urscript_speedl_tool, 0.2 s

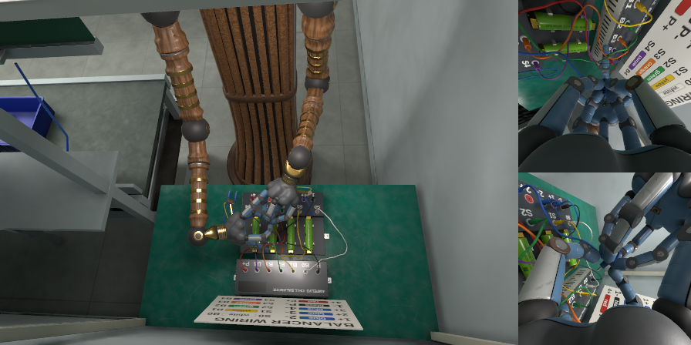R -81 1234 312, 95 22 22, 31 -53 -79, 27, tips 0 -24 164, 149 0 155, 0 23 164, -146 0 158. L -78 1217 323, -41 69 -59, 82 0 -57, 6, tips 0 13 178, 13 -1 178, 1 -13 177, -12 1 178. Base. Camera 1466, -9 92 39, 99 10 0

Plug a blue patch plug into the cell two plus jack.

speedl(in_tool([0.006, 0.001, -0.072, 0.00, 0.00, 0.00]), a=5) # right
rq_move(222) # right
set_thumb([0.000, 0.006, 0.001]) # right
set_index([-0.008, 0.000, 0.008]) # right
set_middle([0.000, 0.000, 0.000]) # right
set_ring([0.000, 0.000, 0.000]) # right
speedl(in_tool([0.000, 0.000, 0.000, 0.00, 0.00, 0.00]), a=5) # left
rq_move(255) # left
set_thumb([0.000, 0.000, 0.000]) # left
set_index([0.000, 0.000, 0.000]) # left
set_middle([0.000, 0.000, 0.000]) # left
set_ring([0.000, 0.000, 0.000]) # left
set_base([0.000, 0.000, 0.00])
